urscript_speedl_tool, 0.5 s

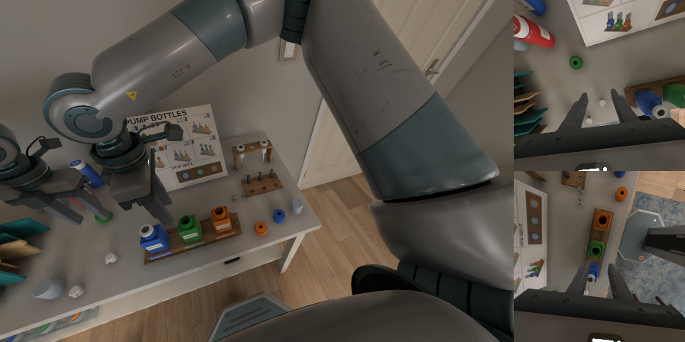R -215 369 208, 0 100 0, 38 0 -93, 42. L -460 444 228, 0 100 0, 97 0 24, 56. Base. Camera 1383, 1 74 67, 100 -1 0

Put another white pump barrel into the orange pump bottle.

speedl(in_tool([0.198, 0.056, -0.095, 0.00, 0.01, 0.02]), a=5) # right
rq_move(171) # right
speedl(in_tool([0.093, 0.221, -0.038, 0.01, 0.00, 0.00]), a=5) # left
rq_move(144) # left
set_base([0.000, 0.000, 0.000])
